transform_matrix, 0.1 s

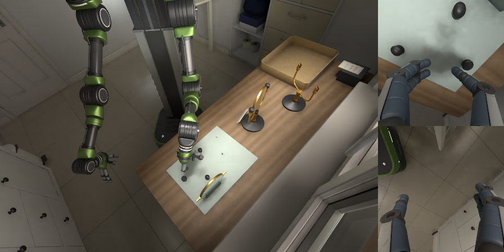R 647 -213 -10, 0 0 -100, 100 0 0, 126, tips 0 -75 146, 12 74 147, -12 74 147. L 618 248 68, 0 0 -100, 96 -27 0, 40, tips 0 29 145, 12 -28 147, -12 -28 146. Base. Camera 948 405 946, -53 -17 -83, -11 98 -13
right matrix: 0.000 1.000 -0.003 0.647 1.000 0.000 0.000 -0.213 0.000 -0.003 -1.000 -0.010; gripper: 0.126; thumb: 0.000 -0.075 0.146; index: 0.012 0.074 0.147; middle: -0.012 0.074 0.147
left matrix: 0.268 0.963 -0.002 0.618 0.963 -0.268 0.000 0.248 0.000 -0.002 -1.000 0.068; gripper: 0.040; thumb: 0.000 0.029 0.145; index: 0.012 -0.028 0.147; middle: -0.012 -0.028 0.146
base: 0.000 0.000 0.000

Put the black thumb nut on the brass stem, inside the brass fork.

right matrix: 0.000 1.000 -0.004 0.647 1.000 0.000 0.000 -0.213 0.000 -0.004 -1.000 -0.010
left matrix: 0.277 0.961 -0.002 0.632 0.961 -0.277 0.000 0.243 0.000 -0.002 -1.000 0.078; index: 0.012 -0.028 0.146
